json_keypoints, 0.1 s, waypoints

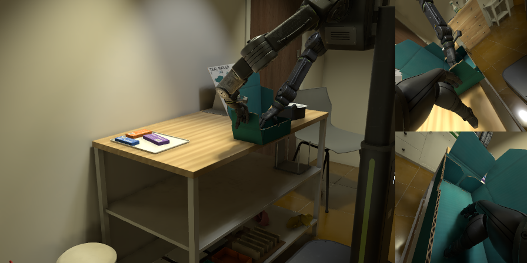R 405 -20 814, 1 1 -100, 52 86 2, 76, tips 13 -5 105, 18 84 105, 3 83 105, -11 84 102, -23 83 88. L 392 222 908, 1 -6 -100, -11 99 -6, 72, tips 12 6 104, 18 -79 105, 4 -79 105, -11 -83 103, -24 -83 88. Base. Camera -521 1587 1339, 62 -73 -27, -76 -64 -1
{"right": {"points": [403.0, -21.9, 933.6, 379.9, -61.4, 812.8, 429.5, 20.6, 814.5], "thumb": [12.8, -5.0, 104.8], "index": [17.6, 83.5, 105.4], "middle": [3.3, 83.4, 104.9], "ring": [-10.6, 84.1, 102.3], "little": [-22.9, 83.3, 88.2]}, "left": {"points": [391.5, 229.3, 1027.8, 387.2, 268.2, 905.3, 397.2, 176.5, 910.6], "thumb": [12.3, 5.7, 103.9], "index": [17.8, -79.2, 105.4], "middle": [3.5, -79.4, 105.0], "ring": [-10.7, -82.6, 102.6], "little": [-23.6, -83.2, 88.3]}, "base": [0.0, 0.0, 0.000]}

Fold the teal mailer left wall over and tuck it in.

{"right": {"points": [405.0, -20.4, 921.8, 377.3, -63.6, 802.3, 429.5, 22.0, 801.3], "thumb": [14.5, -5.1, 104.6], "index": [17.5, 83.3, 105.3], "middle": [2.2, 98.2, 104.5], "ring": [-10.5, 84.5, 102.3], "little": [-23.1, 84.2, 87.8]}, "left": {"points": [401.6, 207.1, 1041.4, 397.7, 235.5, 919.2, 407.1, 162.6, 924.2], "thumb": [12.4, -2.8, 104.6], "index": [17.8, -67.2, 105.4], "middle": [3.5, -67.4, 105.0], "ring": [-10.7, -71.6, 102.6], "little": [-23.6, -75.1, 91.3]}, "base": [0.1, -0.1, 0.000]}
